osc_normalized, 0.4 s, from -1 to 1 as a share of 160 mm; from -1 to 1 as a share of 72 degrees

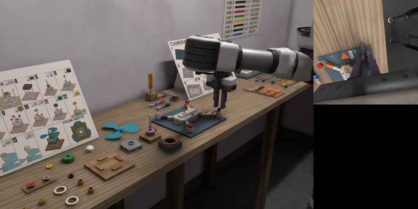R 575 -32 65, 0 0 -100, -100 1 0, 20. Base. Camera -33 947 504, 65 -67 -36, -71 -70 0

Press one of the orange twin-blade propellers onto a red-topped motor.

[-0.026, -0.498, 0.066, 0.000, 0.000, 0.000, 0.63, 0.000, 0.000, 0.000]
